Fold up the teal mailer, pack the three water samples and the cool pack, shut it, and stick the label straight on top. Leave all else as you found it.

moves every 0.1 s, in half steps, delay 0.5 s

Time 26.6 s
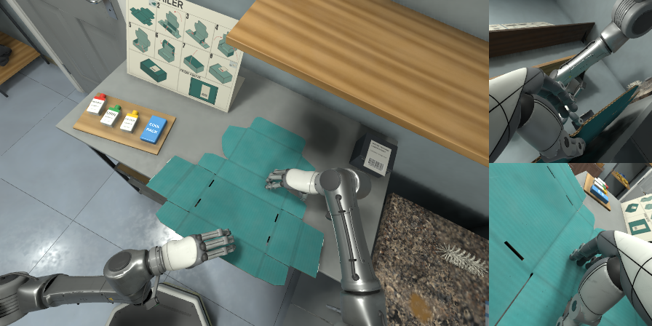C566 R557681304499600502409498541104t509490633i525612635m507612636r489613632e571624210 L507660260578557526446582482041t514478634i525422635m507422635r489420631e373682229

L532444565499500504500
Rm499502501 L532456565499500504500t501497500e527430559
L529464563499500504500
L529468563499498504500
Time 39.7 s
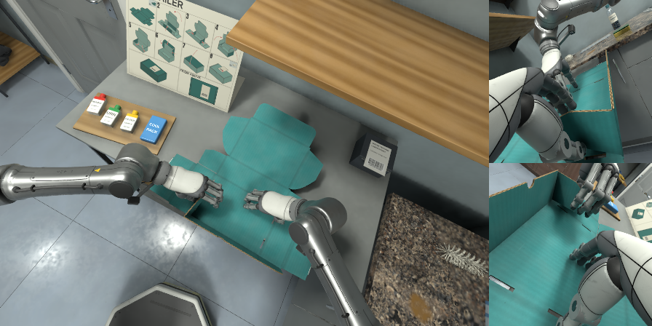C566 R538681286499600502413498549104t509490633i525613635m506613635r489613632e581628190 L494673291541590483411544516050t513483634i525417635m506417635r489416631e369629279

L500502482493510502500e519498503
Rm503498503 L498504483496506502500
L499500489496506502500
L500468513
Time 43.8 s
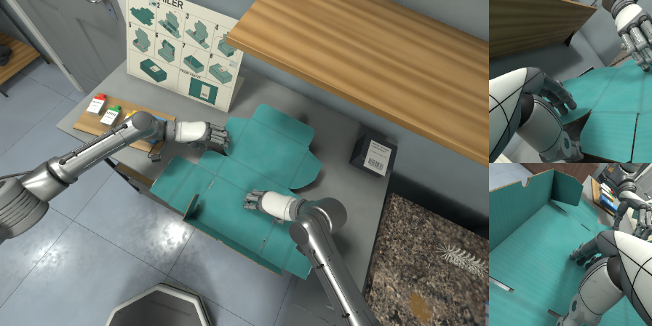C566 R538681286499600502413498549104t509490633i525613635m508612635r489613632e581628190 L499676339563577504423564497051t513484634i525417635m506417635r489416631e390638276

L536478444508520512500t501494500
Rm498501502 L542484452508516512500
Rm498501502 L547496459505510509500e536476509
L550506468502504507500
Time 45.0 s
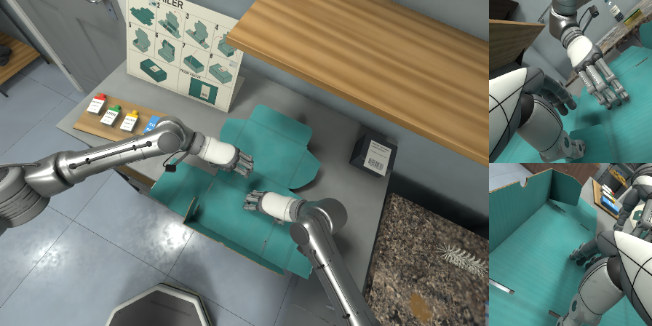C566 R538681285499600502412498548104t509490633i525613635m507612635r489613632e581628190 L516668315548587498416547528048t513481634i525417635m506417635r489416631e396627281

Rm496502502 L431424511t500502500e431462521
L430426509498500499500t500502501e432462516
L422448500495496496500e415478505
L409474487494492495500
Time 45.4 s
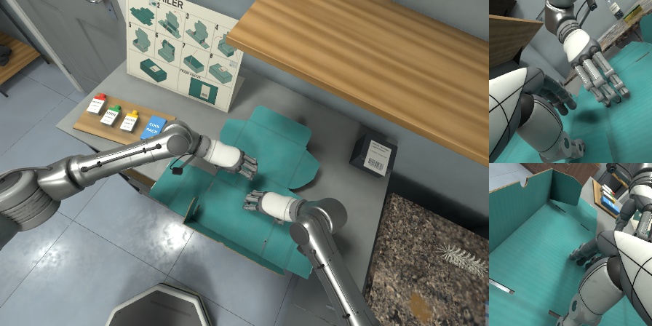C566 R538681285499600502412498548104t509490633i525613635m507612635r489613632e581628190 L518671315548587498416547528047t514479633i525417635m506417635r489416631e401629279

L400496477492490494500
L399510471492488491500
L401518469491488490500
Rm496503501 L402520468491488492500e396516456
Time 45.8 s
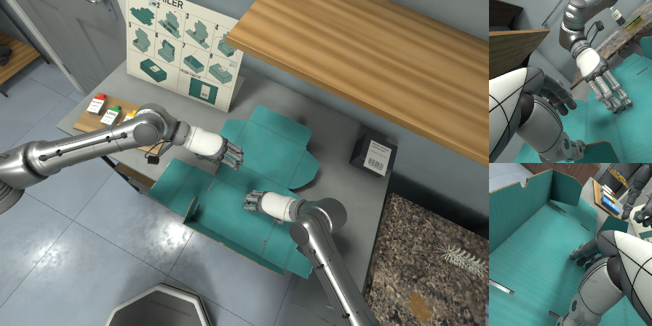C566 R538681285499600502412498547104t509490633i525613635m507612635r489613632e580628190 L504656317549587499416547528049t513482634i525417635m506417635r489416631e386622283

L405522468491488492500e400512451
Rm496504501 L405524468492488491500e404514444
L405528468492488491500e412520437
L411534470492488491500e423526433
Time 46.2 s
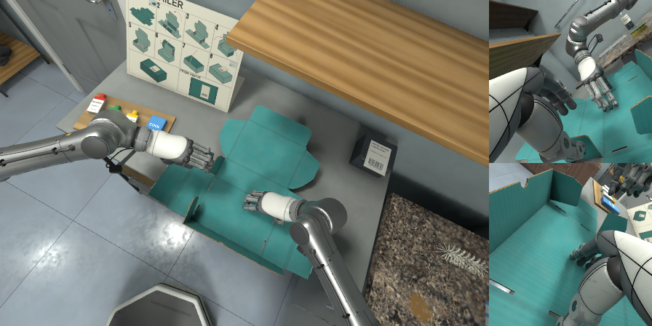C566 R538681285499600502412498547104t509490633i525613635m507612635r489613632e581628190 L483655312554584500417553518049t513482634i525417635m506417635r489416631e362623280

Rm497504502 L427554476492490494500e445538438
L447574485494494495500e472554446
L474590497e500566459
Rm497505501 L495592503e522566474
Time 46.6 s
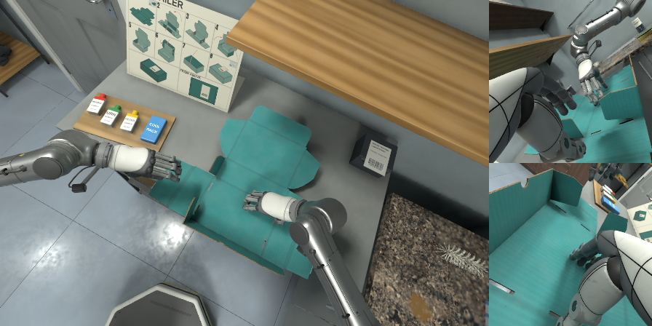C566 R538681285499600502412498547104t509490633i525613635m506612635r489613632e580628190 L465659306559581501419558508049t513482634i525417635m506417635r489416631e339626269

L503560503
L502520501
Rm497506501
hold
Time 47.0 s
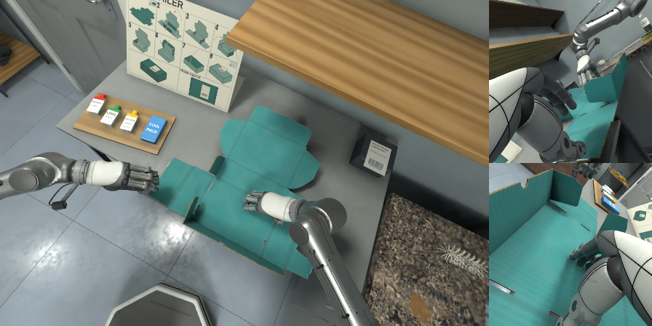C566 R538681285499600502412498547104t509490633i525613635m506612635r489613632e580628190 L448672300563578502422563499049t513482634i525417635m506417635r489416631e326634256

L500500500500498500500
hold
Rm497506501 Le504516493
Le512544476
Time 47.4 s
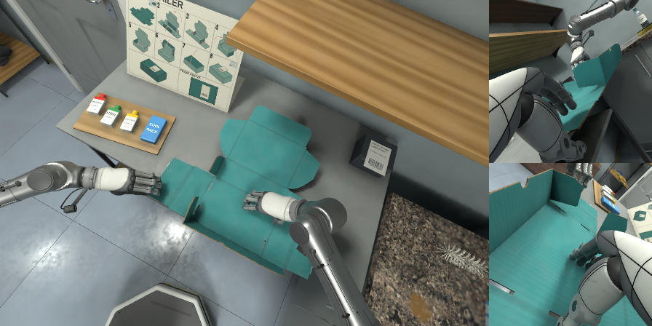C566 R538681285499600502412498547104t509490633i525613635m506612635r489613632e580628190 L449682301563578501422563499049t513482634i525417635m506417635r489416631e329643252

Le523566462
Le533574457
L500500500500500500500e543576455
Rm497507501 Le550574456
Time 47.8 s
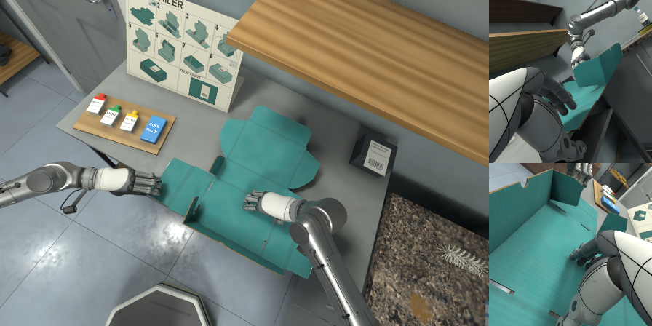C566 R538681285499600502412498547104t509490633i525613635m507612635r489613632e580628190 L449682301563578502422563498049t513482634i525417635m506417635r489416631e329643252

L500502503e553566461
Le535538477
hold
hold
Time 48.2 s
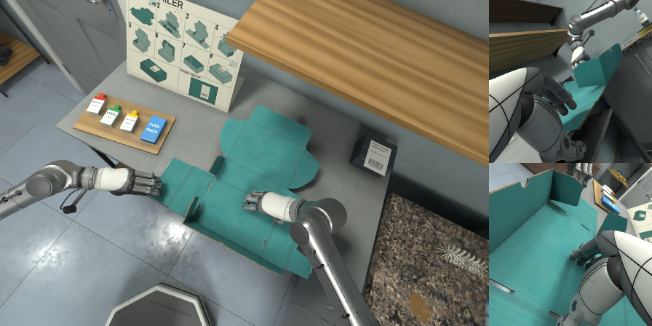C566 R538681285499600502412498547104t509490633i525613635m506612635r489613632e580628190 L449682301563578502422563498049t513482634i525417635m506417635r489416631e333655244

hold
hold
L520500498500496500500
L538498495500494500500
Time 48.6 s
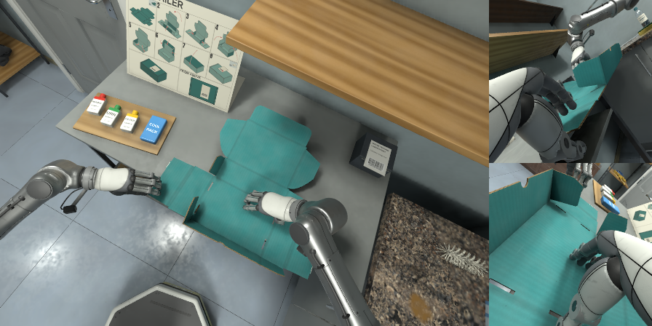C566 R538681285499600502412498547104t509490633i525613635m507613635r489613632e580628190 L449682301563578502422563498049t513482634i525417635m506417635r489416631e342668236

L538482492500498500500
L529464493499504502500
L525444495500512503500
L527430496500516503500
L536426494500518503500
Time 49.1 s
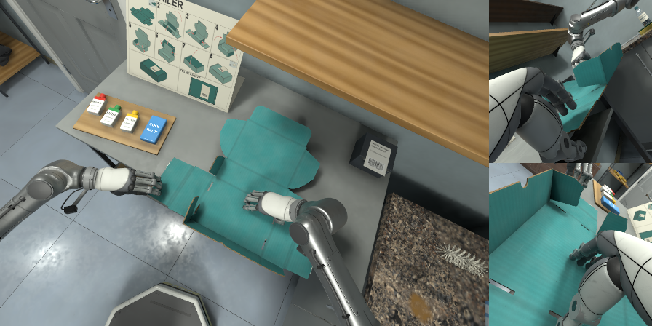C566 R538681285499600502412498547104t509490633i525613635m507612635r489613632e580628190 L450683301563578502422563497049t513482634i525417635m506417635r489416631e343668236

Rm497508500 L546428491501520506500t500498500
L556434489501520508500t500497500
L564440488501520511500
L571450486503522515500
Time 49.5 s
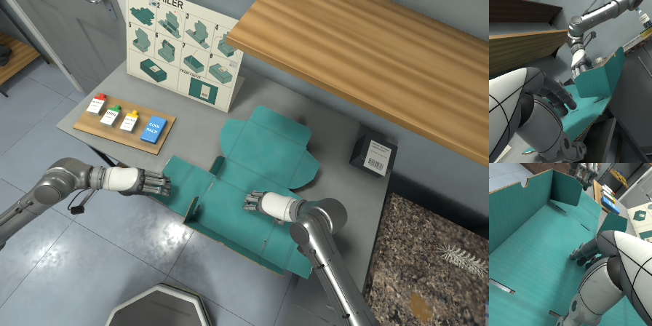C566 R538681285499600502412498547104t509490633i525613635m507613635r489613632e580628190 L456677299562578501422562498051t513484634i525417635m506417635r489416631e346666241

Rm497504501 L576460480503522521500t501496499
Rm498503502 L576470475505520522500
Rm498502502 L568478471507520519500t501497500
Rm498501502 L557486472506516515500
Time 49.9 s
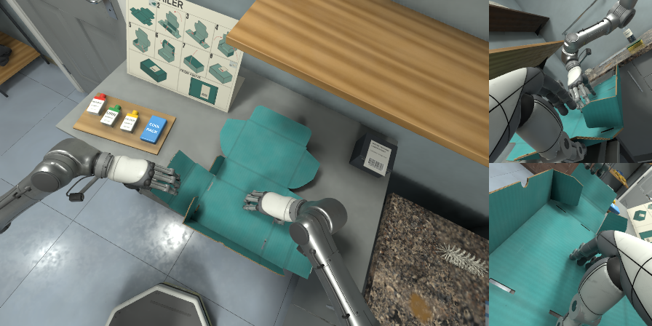C566 R538681285499600502412498548104t509490633i525613635m506614635r489613632e580628190 L467660297558581492420558511051t513484634i525417635m506417635r489416631e353658254

L543490479502510510500
Rm498500502 L515472494502504504500
Rm498499502 L491454511
Rt500499500 L487448518503498505500
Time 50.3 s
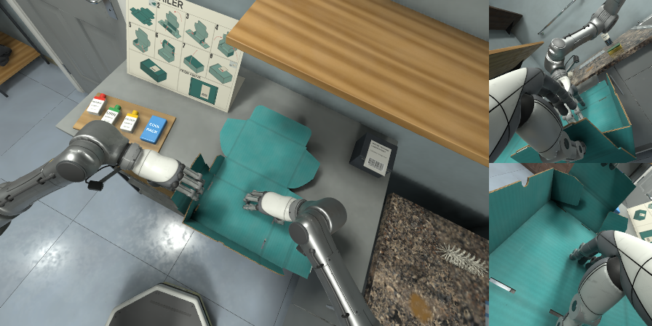C566 R538681285499600502412499548104t509490633i525613635m506616634r489613632e580628190 L482652292543589486415545526049t513482634i525417635m506417635r489416631e368648269

Rm499498502 L496458520504496514500
Rm499498502 L513480519506494521500t500499500
Rm499497502 L526502516508492525500t500501500
L530512514510490529500
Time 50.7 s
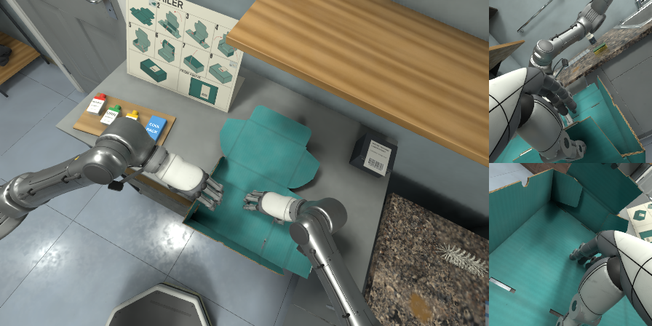C566 R538681285499600502412498548104t509490633i525613635m506616635r489613632e580628190 L491648288534593486414537535049t513482634i525417635m506417635r489416631e378641274

L528514513510490529500
Rm499496503 L528516513511490527500t500501500
Rm499495503 L528516513511492525500
Rt500501500 L516508508506496515500
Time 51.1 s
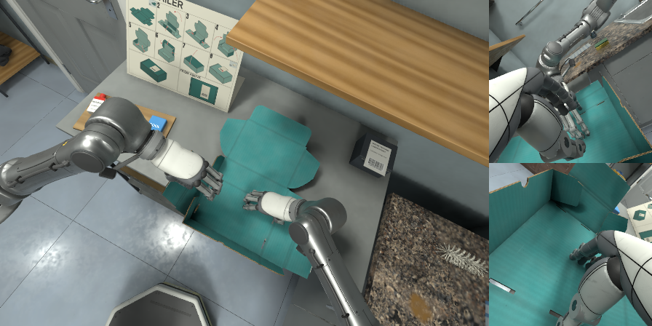C566 R538681285499600502412498548104t509490633i525613635m506615635r489613632e580628190 L490640292526596490410528534047t514480634i525417635m506417635r489416631e381632279

Rm499494502
hold
Rm499493502
Rm499493503
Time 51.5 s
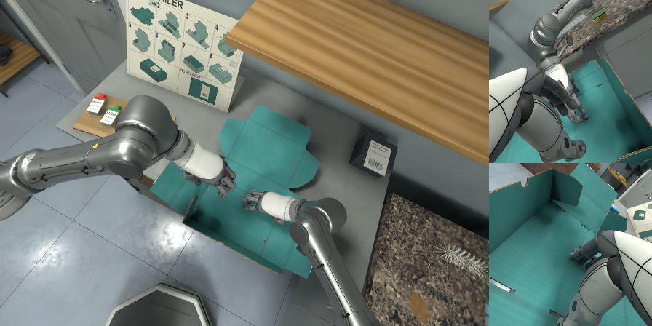C566 R538681285499600502412498548104t509489633i525613635m506615635r489613632e580628190 L496642295508600496405508529048t513481634i525417635m506417635r489416631e392623283

Rm500493503
Rt500501500 L500502500
Rt500502500m500492503
L499502502
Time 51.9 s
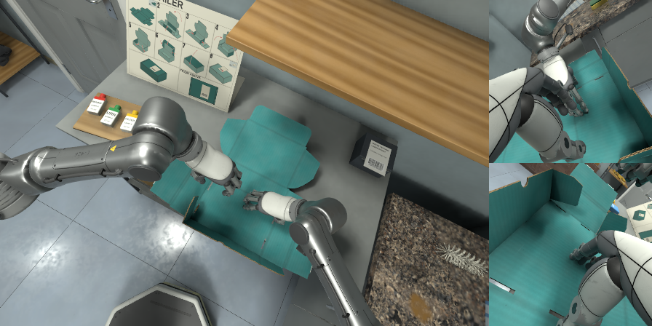C566 R538681285499600502412498548104t509490633i525613635m506615635r489613632e580629190 L498644296498600500404498526049t513482634i525417635m506417635r489416631e396620283

Rt500503500m499491503
hold
Rt500503501m499490503
Rt500503501
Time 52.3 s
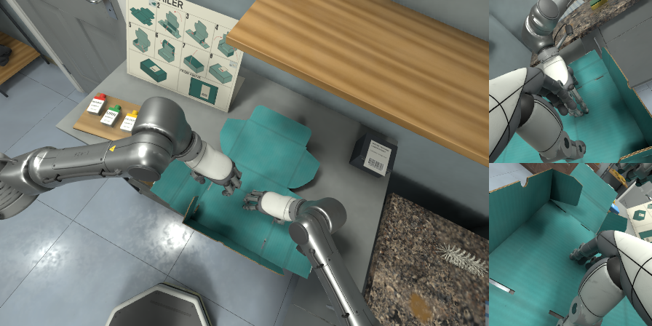C566 R538681285499600502412498548104t509490633i525613635m506615635r489613632e580628190 L498644296498600500404498526049t513482634i525417635m506417635r489416631e396620283

hold
Rt500502500m500489503
R504512493t501506502i500498501m500492502r500498500 L500504500t500502500i500498500m500498500r500498500
R517474486t501508501i500494501m500491501r500494500 L507522498t499506500i500494500m500494500r500495500
R533432476t502510500i500491500m501488500r500491500 L512538495t499509500i500491500m500491500r500492500
R539404465t501509499i500492499m500491499r500490500 L515542489t498511500i500490500m500490500r500490500
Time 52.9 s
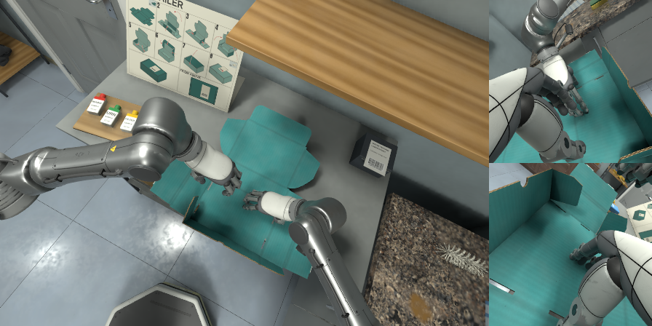C566 R538681286499600502412498548104t509492633i525613635m506615635r489613632e580628190 L498644296499600500404499526049t513482634i525417635m506417635r489416631e396621283

R538406448500504497500t501508500i500495499m500491500r500490500 L511544486t498511500i500489500m500489500r500489500
R531426435505516504500t501508500i500495499m500490500r500490500 L509546489t498511500i499489500m500489500r500489500
R522452430509530508500t501507500i500492500m500489500r500489500e535460399 L509550492t498511499i499489500m500489500r500489500
R511476434514540511500i500490500m500489500r500489500 L512562492t498510500i500492501m500489500r500490500
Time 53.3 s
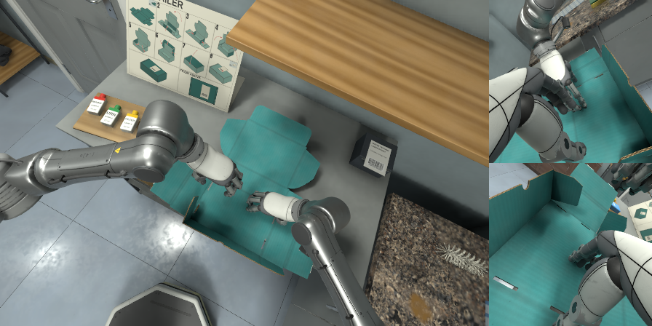C566 R541678284501600500412501548091t510500634i525607637m506607636r489609632e581627189 L500648296498600500404498526056t513485634i525413635m507413635r489412631e396622283

R503492437514544514500t501504500i500490500m500494500r500490500 L511574493t499509499i500495501m500490500r500491500
R497500441516544516500i500495500m500495500r500496500 L508576494i500496500m500494500r500494500
R496502442517546514500t500503500i500495500m500496500r500497500 L506570492i500496499
R495504441517546514500t500499500i500499500m500499500 L504550495
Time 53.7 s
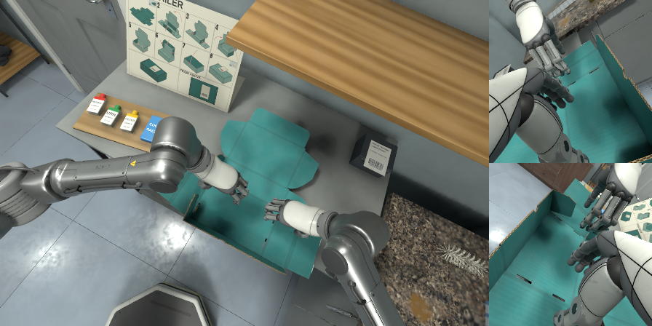C566 R548661273500600503417499555070t512510634i525598635m506595635r489596632e589616178 L503658294498600500404498526084t510499634i525398635m507399635r489398632e398627281

R492504441517544514500t501514498i499491499m500496499e484528401 L500530497
R490504443518542513500t500501500i500498500m500499500e468576401 L498520499
R492504450517540511500t500504500i500497500m500498500e458600410 L498520499
R496502468509526508500t499495501i500502501m500501501 L498522499
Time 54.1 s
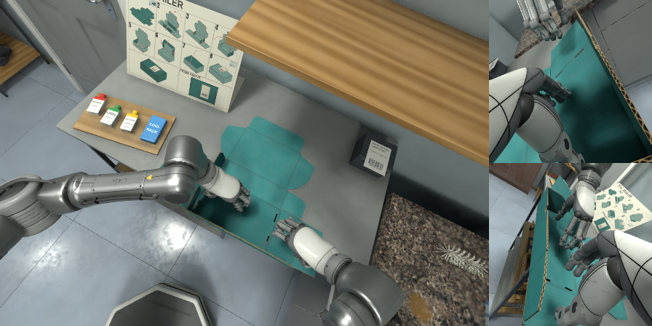C566 R549659260494599515440484578056t513515634i525588635m506586635r489585632e593609153 L506674293498600500404498527104t509509633i525390636m507388635r489388632e400635277

Ri500501500 L496526499
L496526502m500498501
hold
R503500500 Lm500498502
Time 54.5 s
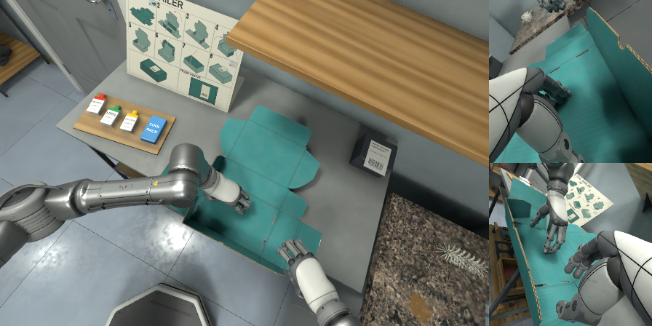C566 R548660249491595530470469590046t514521633i525582635m506583635r489584632e589614130 L506681293499600500404499527104t509510633i525388635m507388635r489387632e401639275

hold
L496522499m500497503
Re511468506
Re518442510 L496522499500500510500m499496503
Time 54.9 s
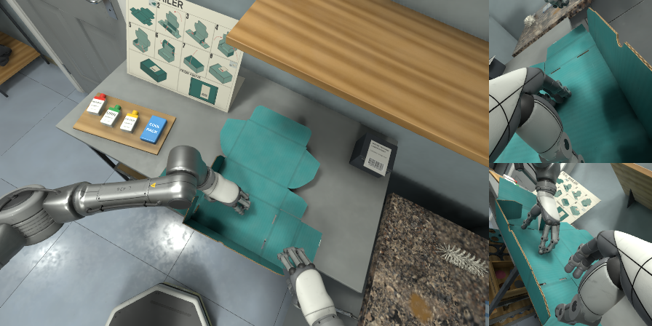C566 R547660246492594533478466591050t513518634i525584635m506584636r489584632e585623123 L507682293502600500404502526104t509510633i525387635m507389634r489387632e400640274

Re518434513
Re515438513 Lm499495502
Re510456513
Re505478507
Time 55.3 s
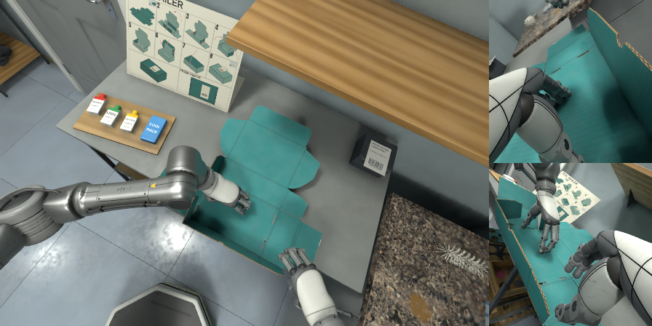C566 R548660246492594533478466591050t513518634i525584635m506584636r489584632e585623123 L507682293503600500404502526104t509510633i525387635m507389634r489387632e400640274

Lm499494502
Lm498494501
Lm498493501
R499500502 Lt500499500
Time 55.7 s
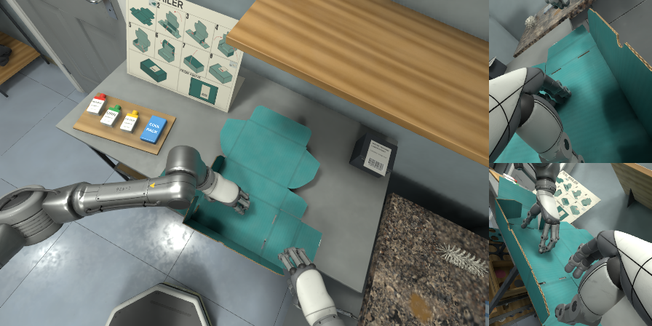C566 R548660246492594533478466591050t513518634i525584635m506584636r489584632e589610125 L507681293503600500404503526104t509510633i525387635m507389635r489387632e400640274

R492526504506508499500
R481562505512518502500 Lm498493501
R480576509513522503500 L498524499t500499500
R483570517513518503500 Lt500498500m498493500
R494548529509504502500 Lt501496500m498492500
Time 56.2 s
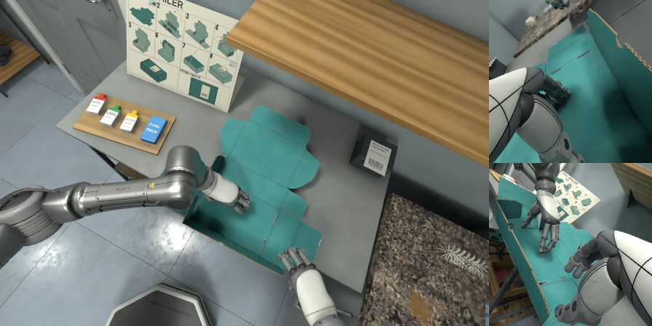C566 R548660246492594533478466591050t513518634i525584635m506584636r489584632e590607126 L507681293503600500404503526104t509510633i525387635m507389636r489387632e400641274

R505518538504488501500
R510500542500474503500
R507490542499466504500 Lt500496501
R501486540499462504500t500501500
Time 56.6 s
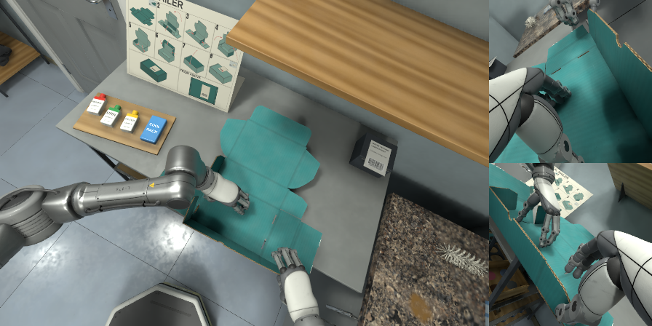C566 R545670247494592540487460591050t513518634i525584635m506584636r489584632e582632123 L506681293503600500404503526104t509510633i525387635m507388636r489387632e400641274

R492486538499462502500t500502500
R488486534499464502500t501503500 Lm499496501
R484486528499468504500
R482488524499470504500t501504500 Lm500497501
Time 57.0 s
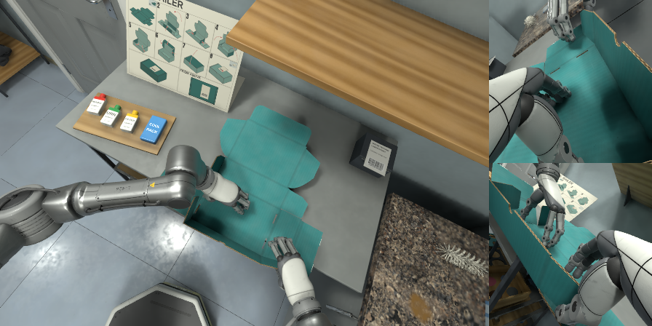C566 R544676255490590543482456588051t513517634i525584635m506584636r489584632e581636129 L506681293502600500404502526104t509508632i525387635m506386635r489387632e400640274

R475488524497470503500e505408598 Lt500497501m500498502
R468488523496466505500e497426601
R456492518492464506500t501504499 Lt500498501
R450496513490464509500 Lt500498500m500499502
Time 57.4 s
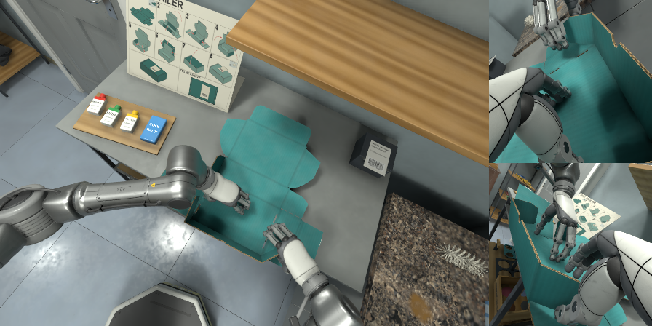C566 R542674264476590537457456579052t513516634i525584635m506584636r489584632e592614146 L507681293502600500404502526104t509508633i525387635m506385635r489387632e400640274

R451500506487466510500
R454502499487470510500
R460504492487474510500t500501500
R465508489488478508500 Lm499500502
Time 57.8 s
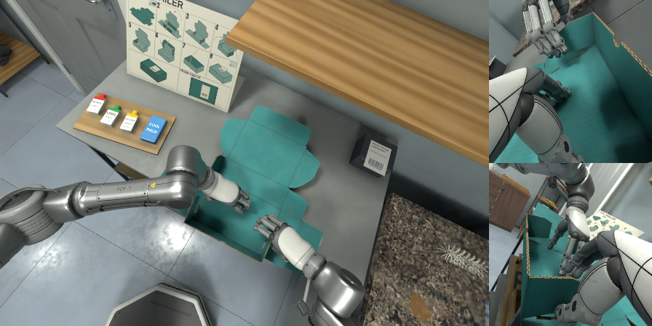C566 R535672268465589529441455567050t513517634i525584635m506584636r489584632e594595166 L507681293502600500403502526104t509508633i525387635m506385635r489387632e400640274

R472508490491484505500
R479506491495488503500 Lm499501501
R486506491496492505500t500500501
R488502493496494502500 Lm500502501
